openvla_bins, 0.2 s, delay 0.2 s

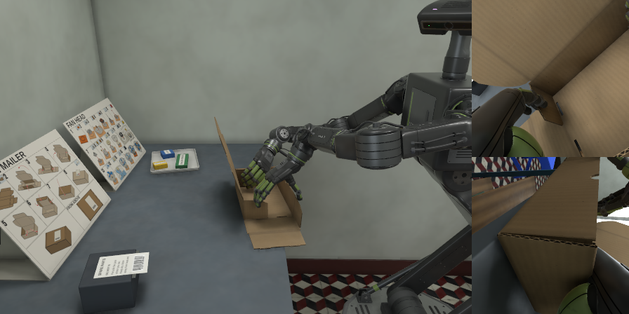R 43 90 1365, -74 65 20, 6 35 -93, 49, tips 14 14 124, 21 78 125, 4 79 126, -13 78 121, -28 80 110. L 133 136 1141, 8 96 25, 99 -10 8, 96, tips 15 20 119, 19 -109 121, 6 -114 121, -13 -114 117, -28 -111 97. Base. Camera 605, -2 -93 -36

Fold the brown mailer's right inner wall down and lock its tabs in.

128 120 125 128 128 128 133 128 128 128 128 128 128 128 128 128 128 128 128 128 128 128 128 128 129 128 128 128 255 128 128 128 128 126 128 127 128 128 128 128 128 128 128 128 128 128 128
